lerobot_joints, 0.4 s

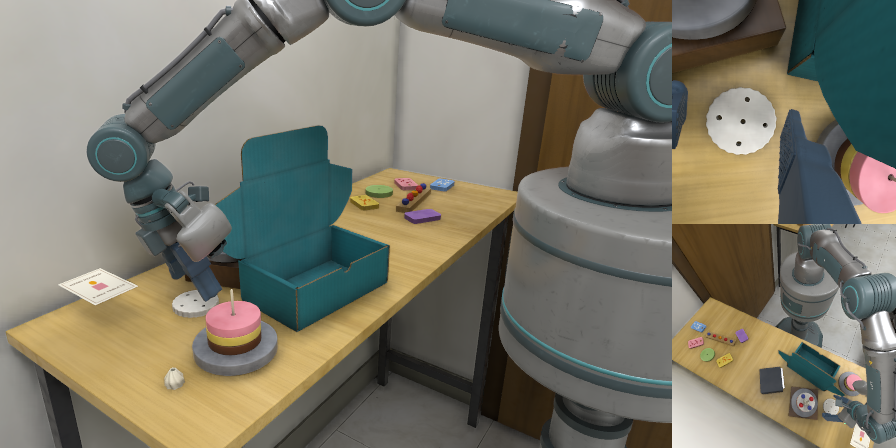R joints -54 69 60 -6 72 -34, 421 488 44, -13 -35 -93, -99 1 14, 81. Torso joints 248. Camera -242 799 434, 70 -61 -37, -65 -76 1
{"j1.pos": -53.6, "j2.pos": 69.2, "j3.pos": 59.7, "j4.pos": -6.1, "j5.pos": 72.2, "j6.pos": -34.2, "grip.pos": 90, "t1.pos": 248.3}

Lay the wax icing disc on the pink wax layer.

{"j1.pos": -53.7, "j2.pos": 69.4, "j3.pos": 60.2, "j4.pos": -6.6, "j5.pos": 71.5, "j6.pos": -33.7, "grip.pos": 90, "t1.pos": 248.4}
